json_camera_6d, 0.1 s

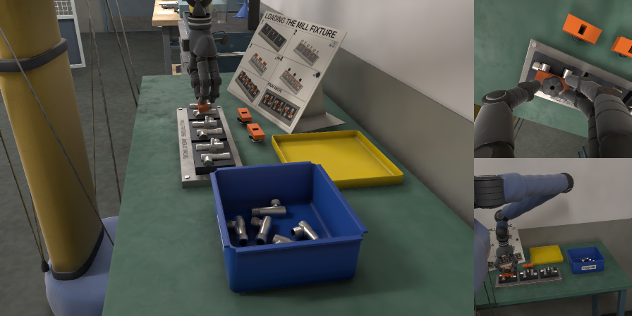R -98 -184 1105, -1 88 48, 47 43 -77, 43, tips 0 -34 177, 15 32 178, -15 32 178. Base. Camera 456, 0 -88 -47
{"arm": {"position": [-0.098, -0.184, 1.105], "rotation": [0.885, -0.215, 0.412, 0.465, 0.428, -0.775], "gripper": 0.043, "thumb": [0.000, -0.034, 0.177], "index": [0.015, 0.032, 0.178], "middle": [-0.015, 0.032, 0.178]}, "base": [0.000, 0.000, 0.000]}

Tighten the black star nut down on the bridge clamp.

{"arm": {"position": [-0.098, -0.184, 1.106], "rotation": [0.782, -0.291, 0.552, 0.624, 0.381, -0.683], "gripper": 0.029, "thumb": [0.000, -0.026, 0.176], "index": [0.015, 0.026, 0.178], "middle": [-0.015, 0.026, 0.178]}, "base": [0.000, 0.000, 0.000]}
